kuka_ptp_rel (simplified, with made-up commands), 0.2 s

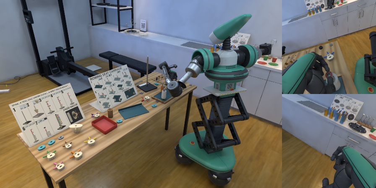R joints 116 78 -118 116 -134 63 -71, 547 -363 169, 27 22 -94, 64 -77 1, 34, tips 16 13 110, 15 80 110, 6 44 74, -10 40 66, -21 39 60. L joints -27 51 34 129 96 -82 -29, 300 280 132, -27 -22 -94, -64 77 0, 7, tips 18 -30 107, 18 -61 109, 7 -44 68, -10 -42 59, -21 -41 54. Torso joints 212. Base. Camera -1176 1095 940, 83 -27 -49, -31 -95 1

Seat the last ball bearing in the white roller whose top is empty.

L: PTP_REL {A1 0.15, A2 0.10, A3 -0.28, A4 -0.19, A5 -0.07, A6 0.14, A7 -0.07}
L: GRIP(3.6)
